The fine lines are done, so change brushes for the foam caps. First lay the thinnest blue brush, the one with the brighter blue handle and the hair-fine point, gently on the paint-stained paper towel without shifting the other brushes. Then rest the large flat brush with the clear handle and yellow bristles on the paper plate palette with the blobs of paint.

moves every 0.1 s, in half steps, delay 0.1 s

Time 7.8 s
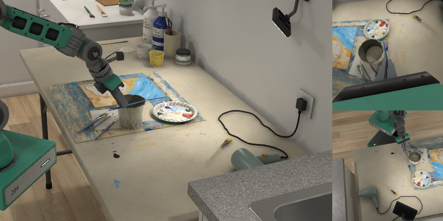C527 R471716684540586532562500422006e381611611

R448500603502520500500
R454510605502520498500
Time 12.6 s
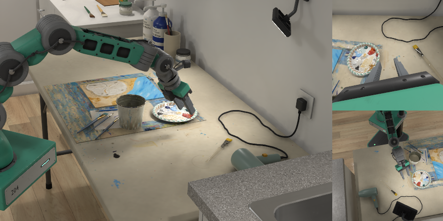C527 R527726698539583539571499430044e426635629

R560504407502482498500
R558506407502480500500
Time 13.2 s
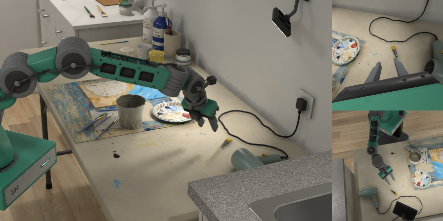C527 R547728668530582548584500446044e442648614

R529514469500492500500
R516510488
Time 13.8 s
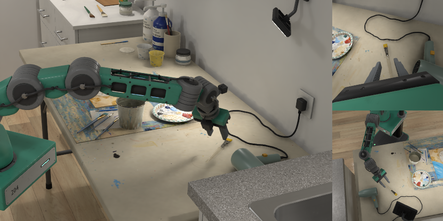C527 R553730661528582550587500452044e448659609

R508528516502500500488
R517554530
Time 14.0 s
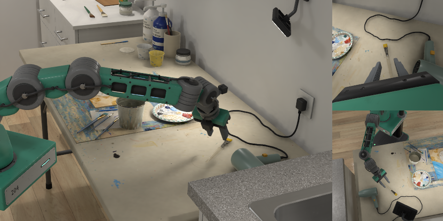C527 R553730661528582550587500451044e448659609

R521568536
R519554532
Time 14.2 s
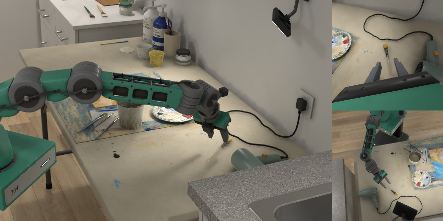C527 R554736663527582550588500452044e450665610

R515544526
R512534520
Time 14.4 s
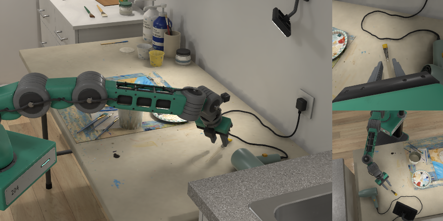C527 R556741667527582550588500452032e452672612

R508522514
R506514508
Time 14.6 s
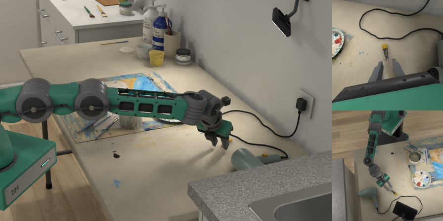C527 R557745669527582550588500452032e453678613

hold
hold
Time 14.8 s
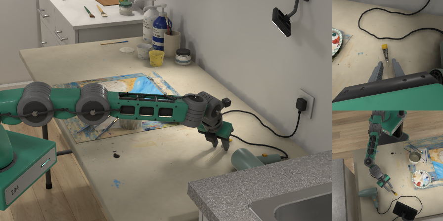C527 R558747670528582550587500451032e453681613

hold
R500500500500500500481
hold
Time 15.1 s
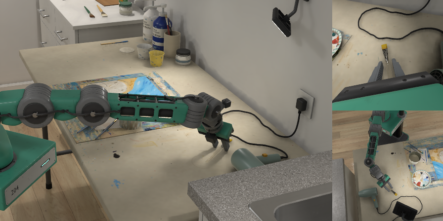C527 R558747670528582550587500451032e454682613

R500500500
hold
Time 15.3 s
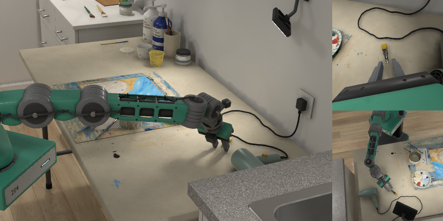C527 R558747670528582550587500451029e454682613

hold
hold
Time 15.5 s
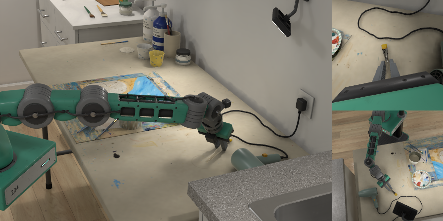C527 R558747670528582550587500451014e454682613

R500498500500500500497
hold
R500500500
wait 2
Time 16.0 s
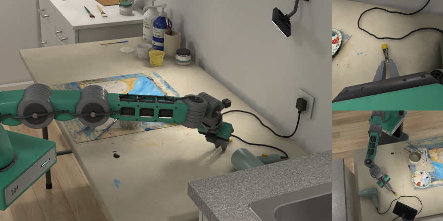C527 R558747670528582550587500451014e454682613

R496474506e494462502
R488450518e492434508
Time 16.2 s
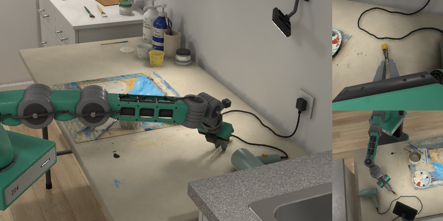C527 R558747670528582550587500451014e454683613

R469442545
R449464569498498502500
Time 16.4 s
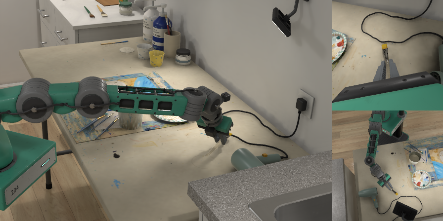C527 R557741672528582550587500451014e453676614

R438476585496496502500
R434486589
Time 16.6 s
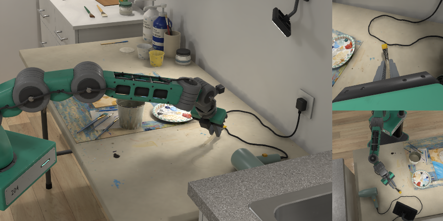C527 R551737680527582550588500452014e450665617

R434492589496498502500
R434494589494498502500
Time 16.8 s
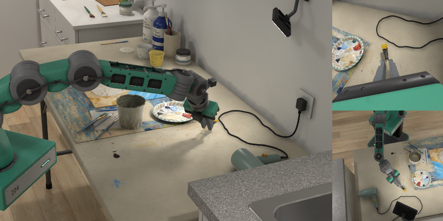C527 R544736689526583550588500453014e446659622

R434496591494498502500
R434498591494496502500
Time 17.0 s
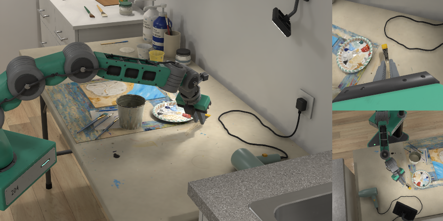C527 R538736699525584548589500454014e442654627

R436496589496496502500
R438498587496498504500
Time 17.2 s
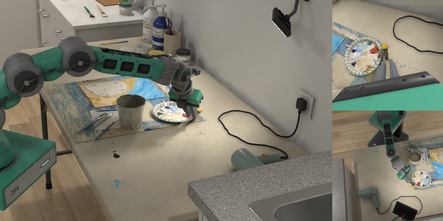C527 R531736708524585547589499455014e439652632

R442502581496498504500
R450506571496498502500
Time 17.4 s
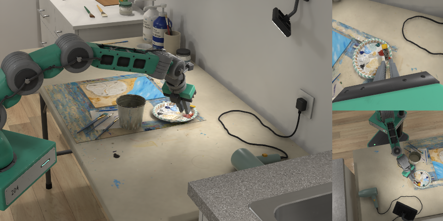C527 R525736717523586546589500455014e436651636

R463516551
R479520530498498500500
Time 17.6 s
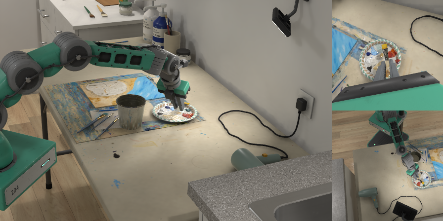C527 R520736724522587545590500456014e434651640

R492518512
hold
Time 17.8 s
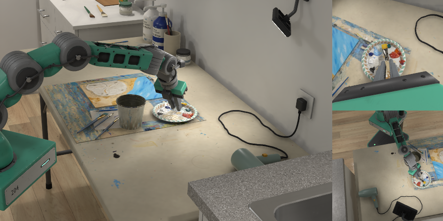C527 R519739726522587544590500456014e433652642

hold
hold
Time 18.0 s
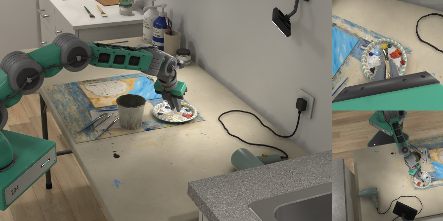C527 R519739726522587544590500457014e434653643

hold
R498510500
R498520500
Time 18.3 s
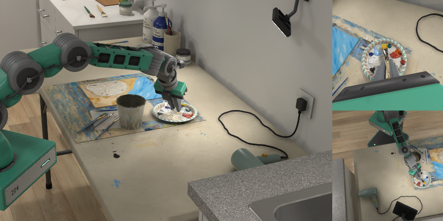C527 R519739726522587545590500457014e434653643

R498524500
R500518500
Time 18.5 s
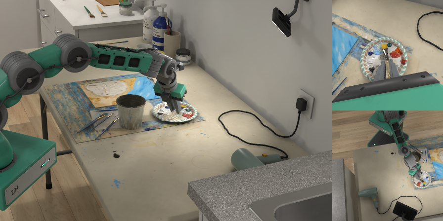C527 R518742726521587544590500457014e434653643

R500512500
R500508500498500500511
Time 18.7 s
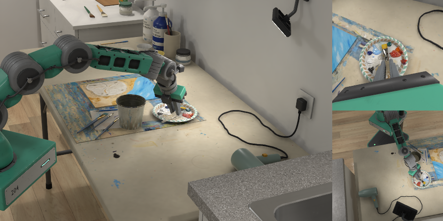C527 R518744726522587544590500457014e434654643

hold
hold
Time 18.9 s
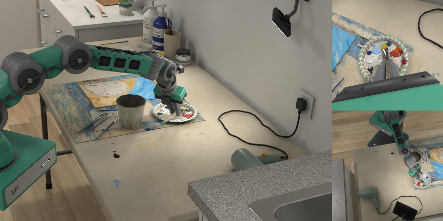C527 R518744726521587544590500457014e434655644

hold
hold
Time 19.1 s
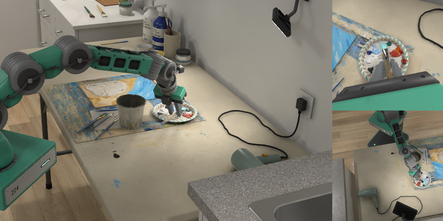C527 R518744726521587544590500457025e434655644

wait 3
R500476498
R500452498500500500535
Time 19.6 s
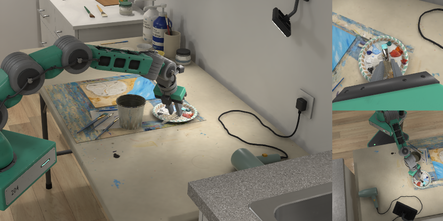C527 R518744726521587544590500457025e434655644

R498426492
R492420482
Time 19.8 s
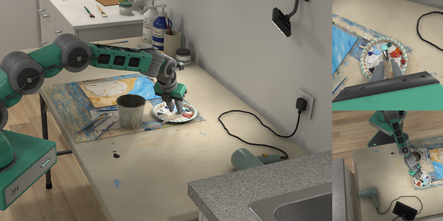C527 R518740726522587544590499457025e433653643

R485420472
R483428466500500502500
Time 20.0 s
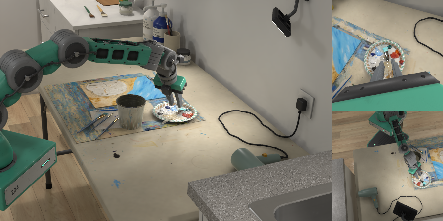C527 R518732725522587544590499457025e432648641

R485442470
R489456476
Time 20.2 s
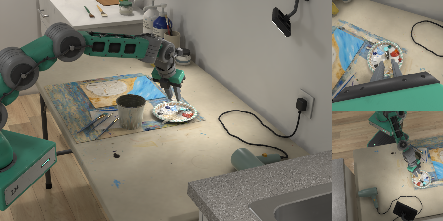C527 R516724722522587544590500456028e429642639

R494474486
hold
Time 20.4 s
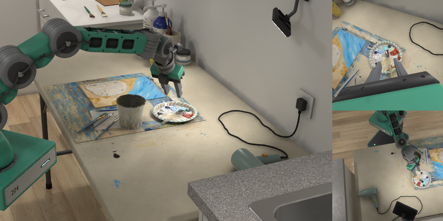C527 R515719719521587544590500456046e427639637

hold
hold
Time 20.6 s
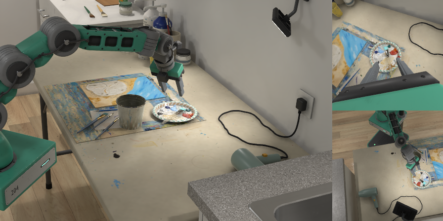C527 R515718718521587544590500456060e427638636

hold
hold
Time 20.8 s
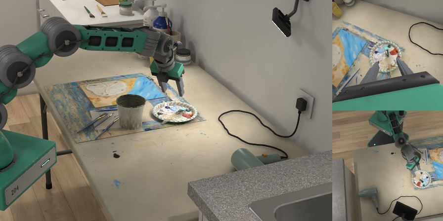C527 R515718718521587544590500457060e427638636

hold
hold
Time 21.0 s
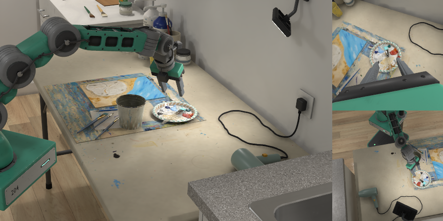C527 R515718718521587544590500457060e427638636

hold
hold
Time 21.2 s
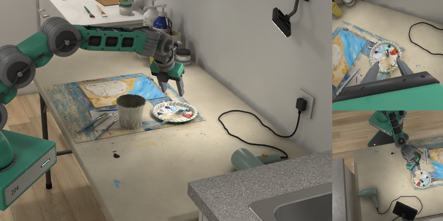C527 R515718718521587544590500457060e427638636

hold
hold
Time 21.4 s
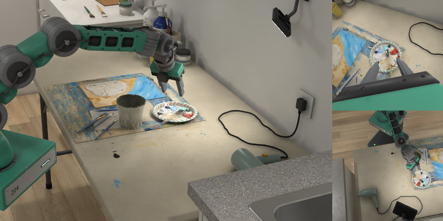C527 R515718718521587544590500457060e427638636

done
